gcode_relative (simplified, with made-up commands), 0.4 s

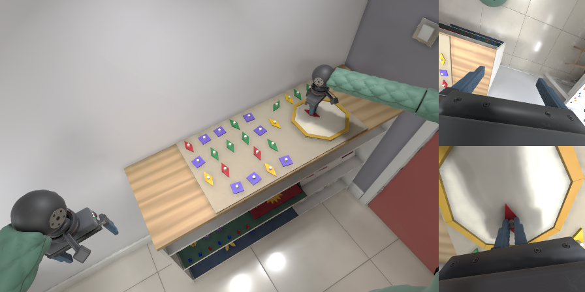R 769 -580 38, 0 -1 -100, -23 97 -1, 11. L 626 395 324, 0 0 -100, 0 100 0, 110. Base. Camera 264 186 990, 51 -26 -82, -55 -83 -8

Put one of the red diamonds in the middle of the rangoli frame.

T1 G91 G1 X-0.8 Y0.9 Z-0.2 A0.0 B0.0 C0.0 S22.8
